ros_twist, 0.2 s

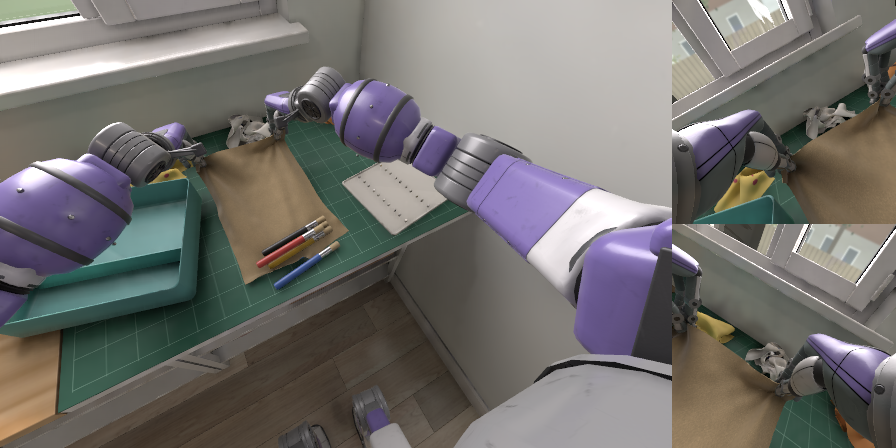R 705 -107 95, 24 20 -95, 94 21 28, 0, tips 15 43 125, 21 51 126, 5 50 127, -12 47 122. L 682 83 95, 28 -15 -95, -96 2 -28, 0, tips 19 -42 126, 22 -54 127, 6 -43 123, -13 -47 122. Base. Head -23 56. Camera 152 -28 500, 51 -22 -83, -40 -92 0

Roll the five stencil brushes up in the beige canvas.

right_twist: {linear: {x: 0.055, y: 0.005, z: -0.075}, angular: {x: 0.00, y: 0.06, z: 0.02}}
right_gripper: {position: 0.000}
right_thumb: {thumb_x: 0.000, thumb_y: 0.000, thumb_z: 0.000}
right_index: {index_x: 0.000, index_y: 0.000, index_z: 0.000}
right_middle: {middle_x: 0.000, middle_y: 0.000, middle_z: 0.000}
right_ring: {ring_x: 0.000, ring_y: 0.000, ring_z: 0.000}
left_twist: {linear: {x: 0.056, y: 0.007, z: -0.076}, angular: {x: 0.02, y: 0.06, z: 0.00}}
left_gripper: {position: 0.000}
left_thumb: {thumb_x: 0.000, thumb_y: 0.000, thumb_z: 0.000}
left_index: {index_x: 0.000, index_y: 0.000, index_z: 0.000}
left_middle: {middle_x: 0.000, middle_y: 0.000, middle_z: 0.000}
left_ring: {ring_x: 0.000, ring_y: 0.000, ring_z: 0.000}
cmd_vel: {linear: {x: 0.000, y: 0.000}, angular: {z: 0.00}}
head: {pan: 0.00, tilt: 0.00}
